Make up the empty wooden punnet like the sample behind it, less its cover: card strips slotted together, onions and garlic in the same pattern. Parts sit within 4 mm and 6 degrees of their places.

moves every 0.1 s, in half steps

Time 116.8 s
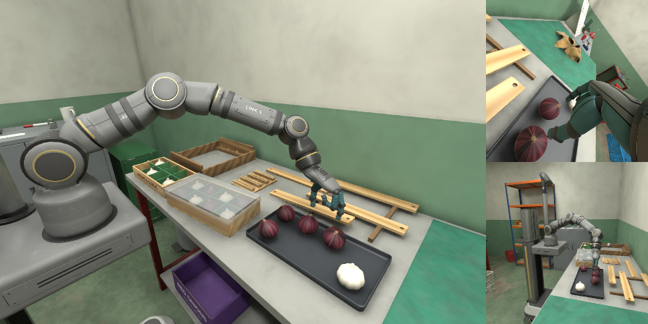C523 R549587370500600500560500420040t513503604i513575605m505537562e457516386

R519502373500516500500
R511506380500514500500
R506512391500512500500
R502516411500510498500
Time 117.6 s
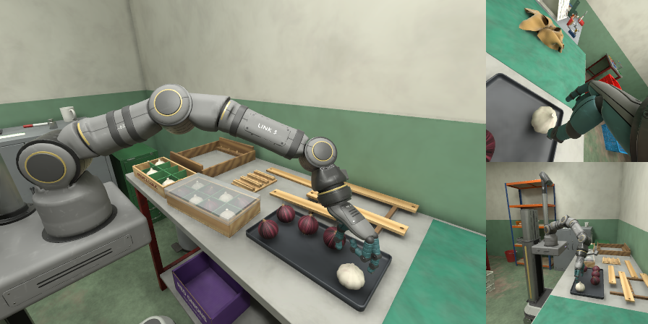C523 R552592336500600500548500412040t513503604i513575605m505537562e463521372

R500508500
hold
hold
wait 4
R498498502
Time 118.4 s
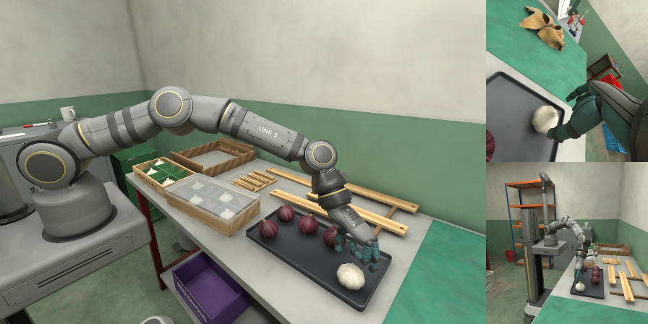C523 R552593336500600500548500412040t513503604i513575605m505537562e464522372

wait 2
R500500500
hold
R500502500
R504516503
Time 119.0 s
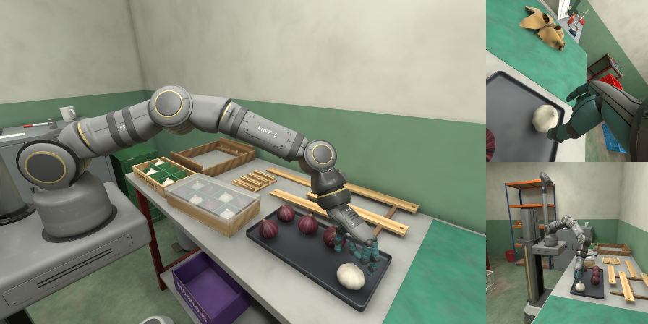C523 R552593336500600500548500412040t513503604i513575605m505537562e463522372

R505530505
R505544505
R504546503
R502538502
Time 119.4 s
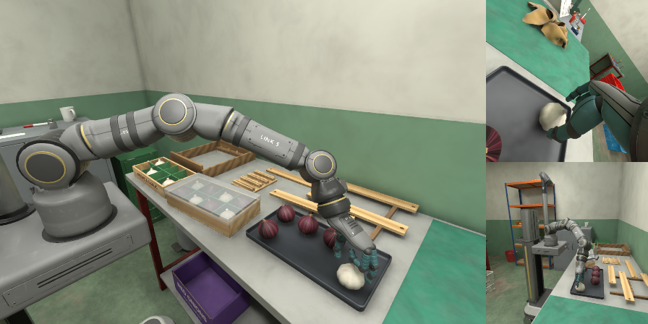C523 R553600337500600500548500412040t513503604i513575605m505537562e465526372

R500528500
hold
R500506500
hold
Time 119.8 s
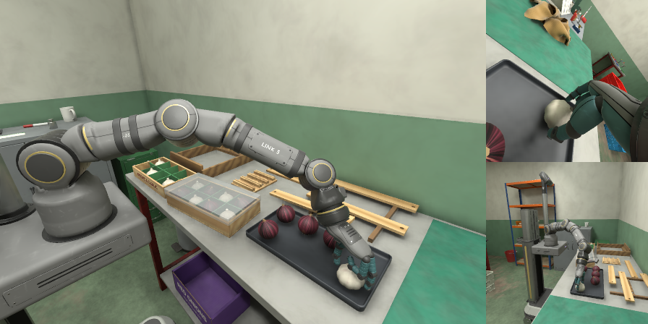C523 R553604337500600500548500412040t513503604i513575605m505537562e465529372

Rt500504500i499498500
Rt500506500i499495500
hold
Rt500504500i500496500
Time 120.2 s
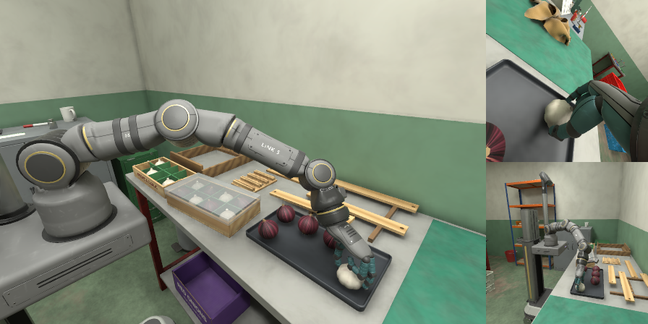C523 R553604337500600500548500412034t513507604i512571605m505537562e465529372

Rt500504500i500496500
Rt500504500i500495500
Rt501500500i501500500
Rt501505500i501495500m500500499
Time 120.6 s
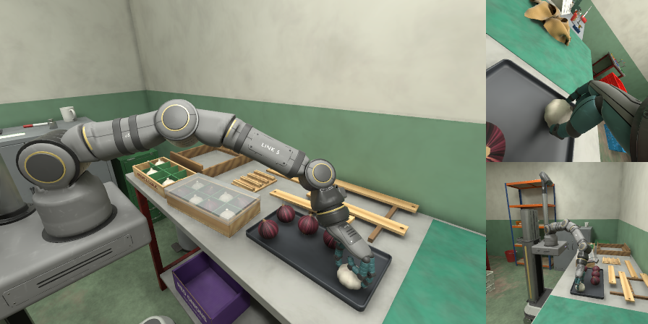C523 R553604337500600500548500412031t512509604i512569605m505537562e465529372

Rt500511499i501490499m500500497
Rt500514498i501486498
R500496500t500513499m500500497
R500484500t501515498i501485498m500500497
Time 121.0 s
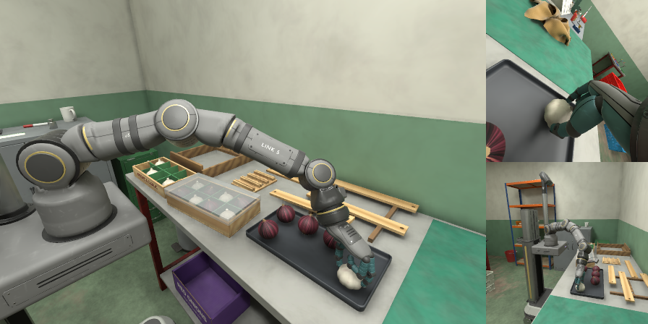C523 R553604337500600500548500412029t513510604i513567605m505537559e465529372

R500468502
R499446506m500500497
R498428514498498500500
R489424543500494500500
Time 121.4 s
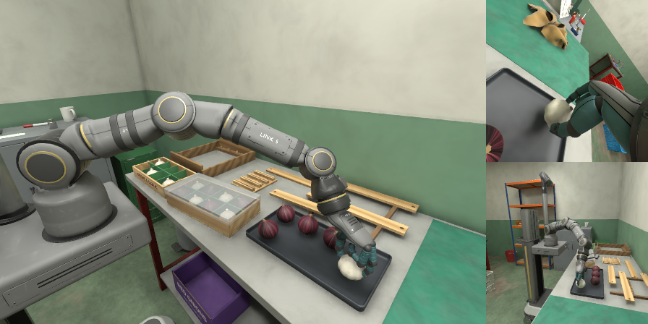C523 R553596338500600500549500413029t513511604i512567605m505537556e464524373

R481430576500488502500m500500498
R473450605500484502500
R467468618500484502500e459448554
R462484623500482500500m500501498
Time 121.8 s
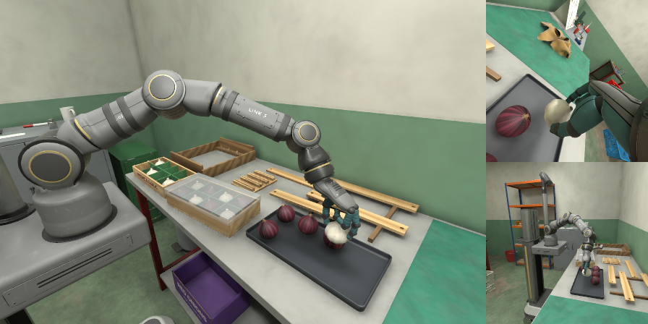C523 R548586354500600500556500417029t513511604i512567605m505537554e458513382

R456492622500482500500
R452496622500482500500
R448496619500482500500
R444496617500482502500
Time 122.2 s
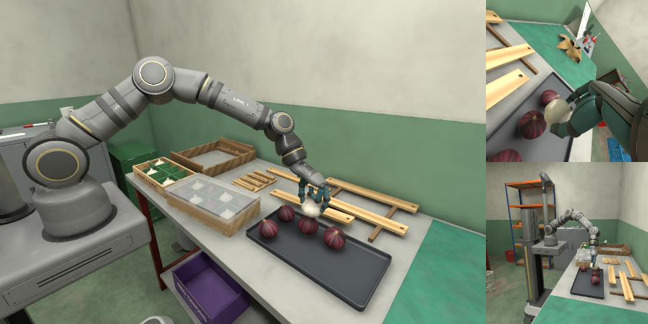C523 R540585376500600500565499424029t513511604i512567605m505538552e449506391

R441494616500480502500
R437496613500480502500
R433496611502482500500
R430496608502482500500
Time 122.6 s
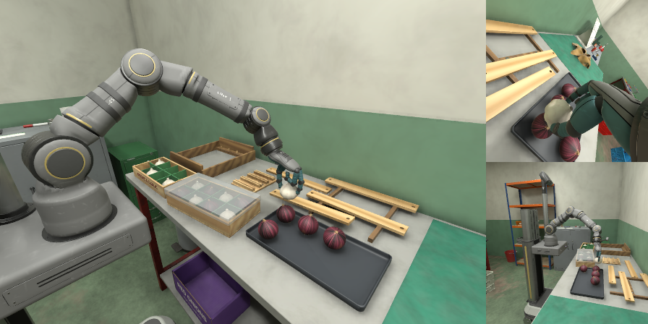C523 R529584396500600499574499432029t513511604i512567605m505538552e439502399

R426496607500482500500
R422496605500480502500
R419496600500480502500
R417494598500482502500
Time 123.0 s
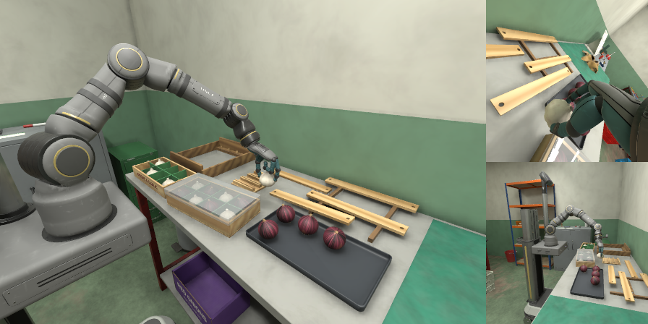C523 R515583416500600500581500442029t513511604i512567605m505538552e428498404

R413494595500482500500
R410496593500482500500
R406496590500480500500
R405496586500480502500
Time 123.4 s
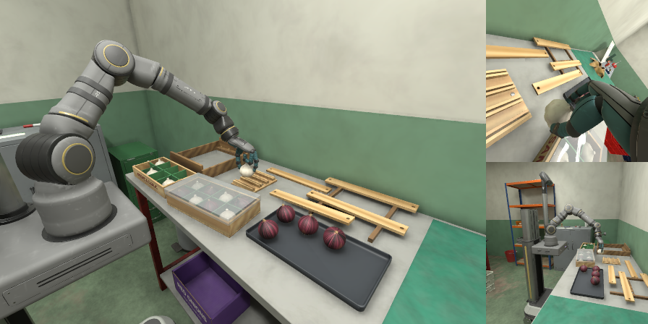C523 R499583433501600499587499452029t513511604i512567605m505538552e418496406

R401496583502480502500
R398496579502480502500
R396494576500480500500
R393496572500480500500
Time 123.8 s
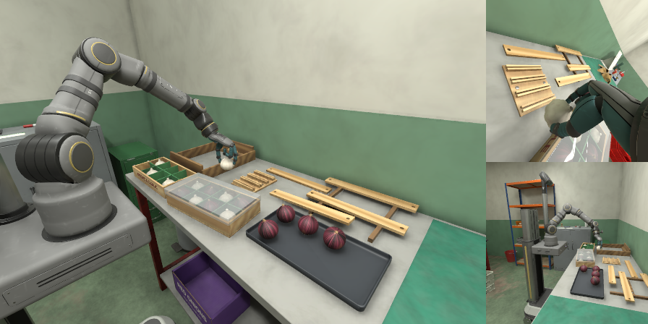C523 R481582447500600500593500463029t513511604i512567605m505538552e408494407

R391496569500480500500e460492496
R388496563500480502500
R387494561500478502500
R385494556500478500500
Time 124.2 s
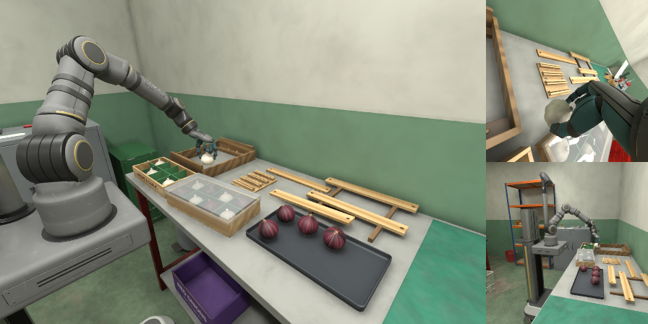C523 R463581458500600499596500474029t513511604i512567605m505538552e401493406

R384494554500478500500
R382496550500478500500
R381500543500478502500
R386508538502480502500
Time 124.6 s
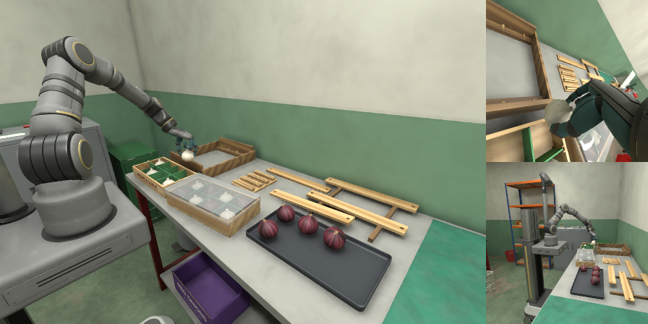C523 R439581469501600499599499489029t513511604i512567605m505538552e393493405

R400516530502482502500
R430534519500488500500
R462546508500492500500
R488546502
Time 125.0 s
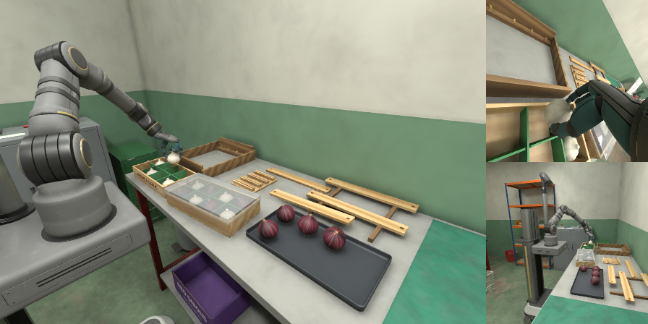C523 R425586473501600500600499498029t513511604i512567605m505538552e388495407

R498534500
R502518500
hold
hold
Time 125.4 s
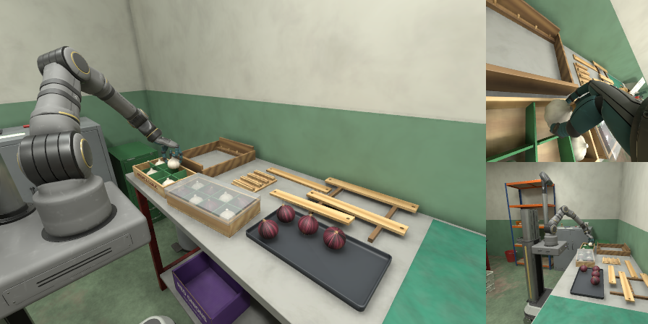C523 R424591473500600500600500498029t513511604i512567605m505538552e387498408

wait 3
R502498498
hold
hold
R503510496
R503522496
R503532496
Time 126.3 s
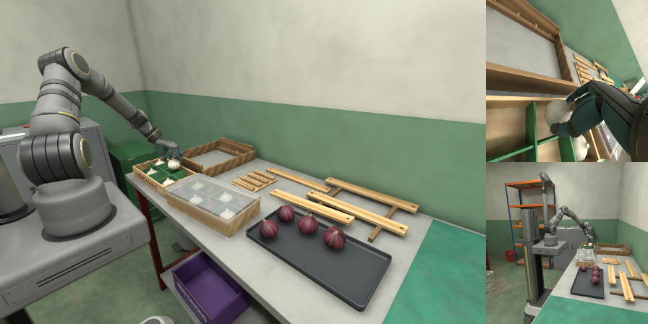C523 R424592473500600500600500498029t513511604i512567605m505538552e387498409

R503536496
R500536498
R500536498
R500530500
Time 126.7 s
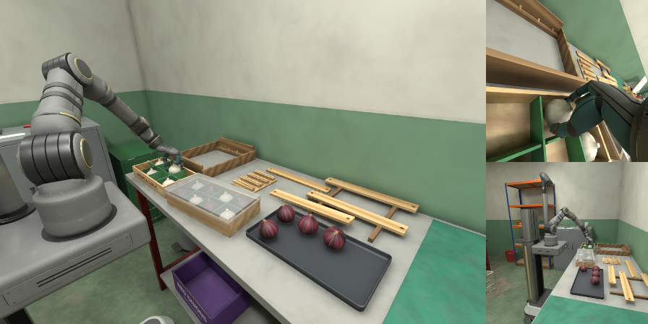C523 R424599473500600500600500498029t513511604i512567605m505538552e386501411

R502526498
R502518500
R502514498
hold
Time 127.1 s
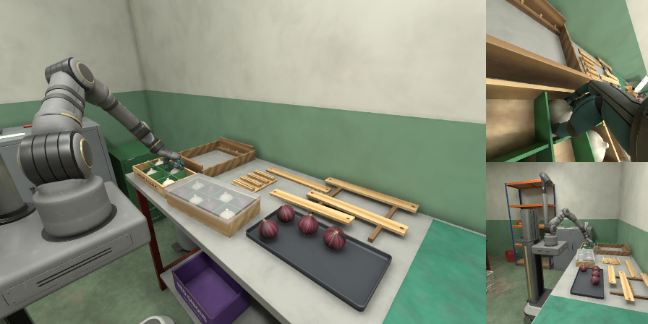C523 R425603473500600500600500498029t513511604i512567605m505538552e386504413

Rt500511499i501489499
Rt500504500i500496500
Rt500499500i500501500
R502498500t500499500i500501500
Rt500498500i500502500
Rt500498500
hold
R500496498m500499502
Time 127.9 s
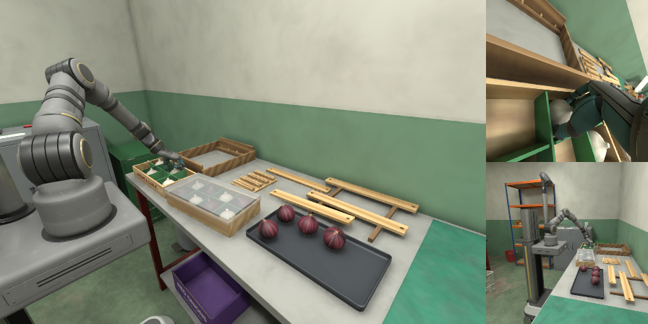C523 R425603473500600500600500498034t512508604i512570605m505538552e386504413

R500492498m500499506
R502486498m500498506
R502478500m500499506
R502464500m500500505
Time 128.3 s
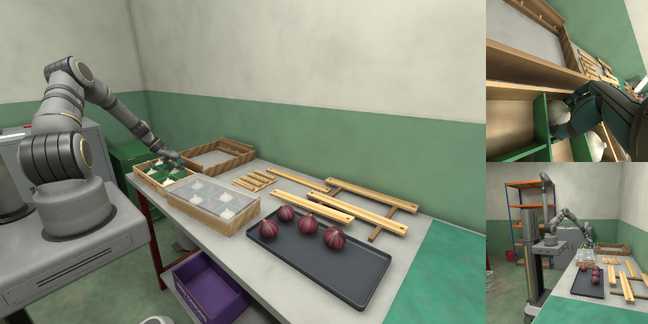C523 R425601473500600500600500498033t512507604i512570605m505536559e386503412

R505450497500502500500t500498500i500503500
R524440488500504500500t500494500i500507500
R549438476500508500500
R579452460500510502500
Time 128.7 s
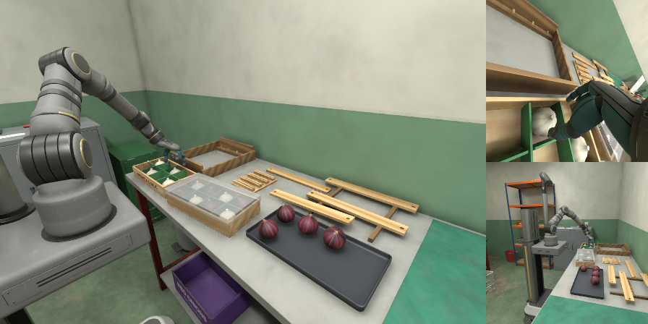C523 R428591471500600500600500496041t512503604i512576605m505536562e388497408

R602470448500514502500i501501500
R614488438500514500500
R616496434500516500500
R615498432500516500500
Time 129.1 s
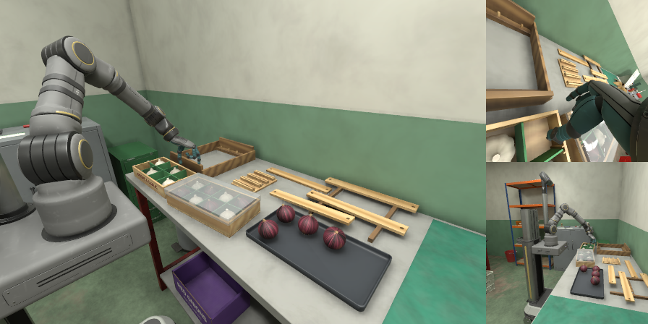C523 R447588461500600500599500488043t512501604i513577605m505536562e395492405

R615498432500516500500
R613500429500516498500
R611500427500514498500
R610500425500514500500
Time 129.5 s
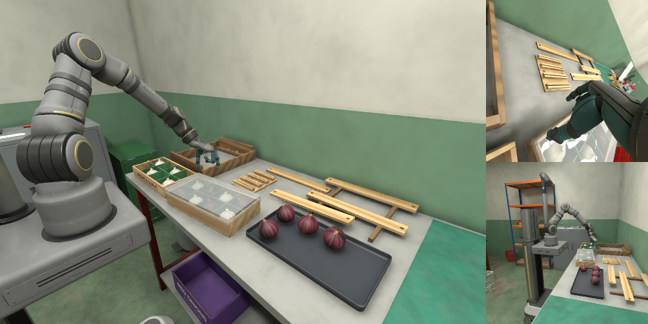C523 R467588448500600500597500478043t512501604i513577606m505536562e402491404

R608500422500514500500
R606500420500516500500
R605498418500516500500
R605498418500516500500
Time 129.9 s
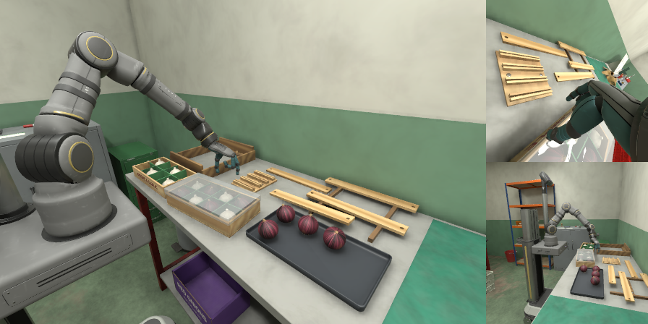C523 R486588434499600500595501469043t512501604i513577606m505536562e411491403

R603498416500514500500
R601500413500514498500
R600500411500514498500
R598500409498516498500
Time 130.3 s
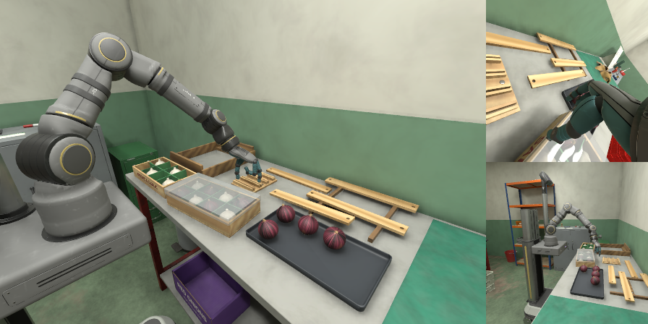C523 R504588419500600500592501460043t512501604i513577606m505536562e422493402

R596500408500516500500
R592498408500514500500
R590500405500514500500
R589500403500514498500
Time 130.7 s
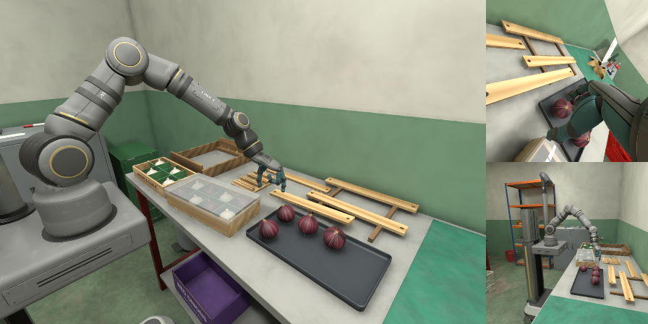C523 R519588404499600500588501453043t512501604i513577606m505536562e433497398

R587502403500514498500
R580504406500514498500
R573508413500514500500
R558516428500512500500
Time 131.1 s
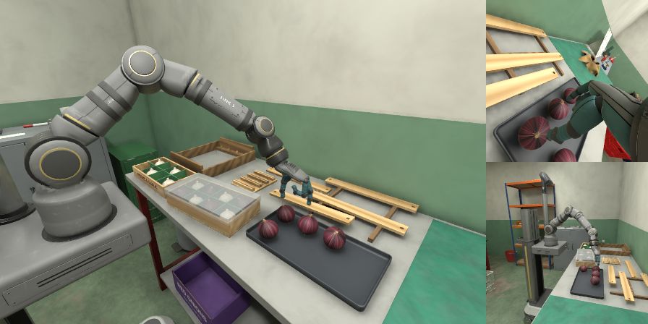C523 R536589385500600500583501444043t512501604i513577606m505536562e445502392

R544524444
R526526466500504498500
R513524484
R503516494
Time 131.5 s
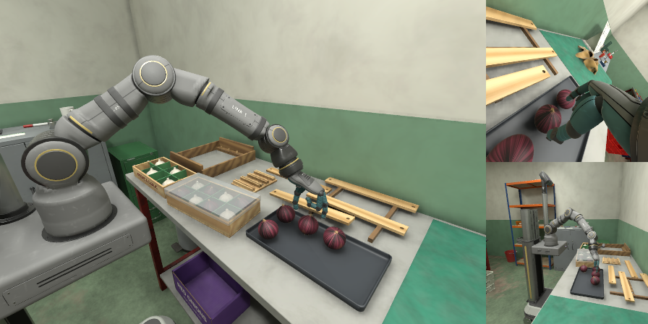C523 R541593378500600500581501441043t512501604i513577606m505536562e451507389

hold
hold
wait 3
R500500502
hold
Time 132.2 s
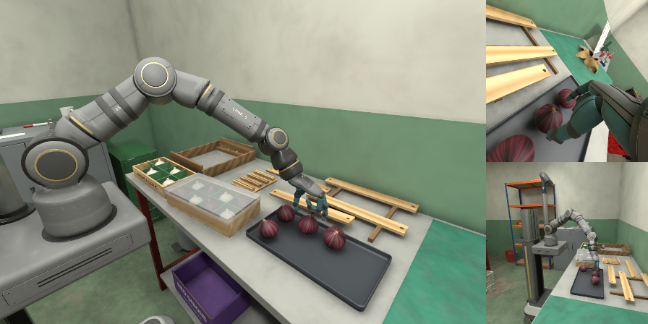C523 R541594378500600500581500441043t512501604i513577606m505536562e451507389

hold
hold
R500512502501500504500
R500526502503500507500
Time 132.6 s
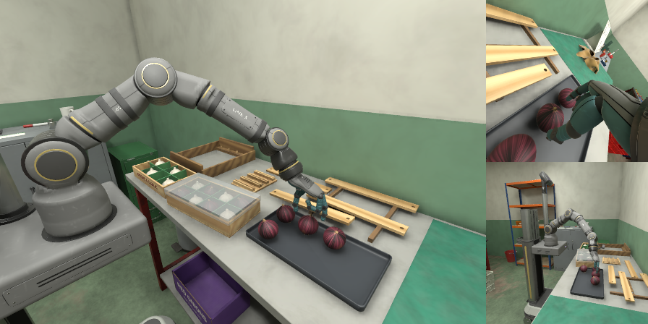C523 R541595378499600501581501441043t512501604i513577606m505536562e451508389

R500536502
R500538502
R500530500
R500522500
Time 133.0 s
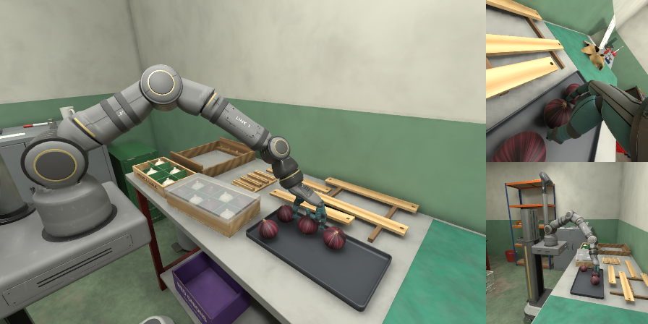C523 R541601378497600502581503441043t512501604i513577606m505536562e453511389

R500512500
hold
hold
Rt500503500i500498500
Rt500505500i500496500
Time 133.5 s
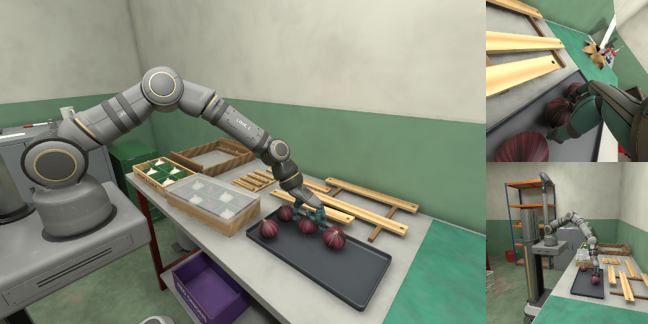C523 R541603378497600502581503441041t512502604i513576605m505536562e454512389

Rt500505500i500496500
Rt500505500i500496500
Rt500504500i500496500
Rt500504500i500496500
Rt501501500i500498500
